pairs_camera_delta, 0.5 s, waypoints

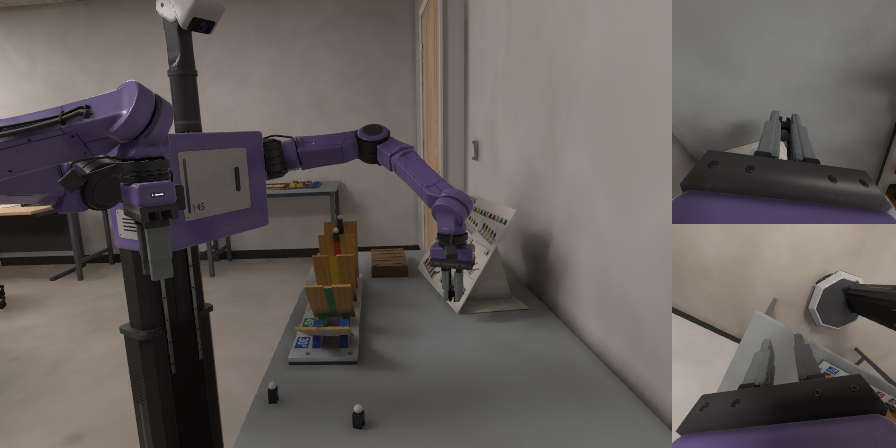R -253 62 655, 5 98 19, -60 -12 79, 30. L 278 168 1100, 6 97 23, -90 -5 44, 15. Base. Camera 472, -5 -98 -19

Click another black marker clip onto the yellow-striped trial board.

R: position x=-1 y=+0 z=+0 | L: position x=-128 y=-82 z=-15 rotation rx=+16.0 ry=+30.9 rz=+10.9 grip=-15 | base forward=+0 left=+0 turn_left=+0.0
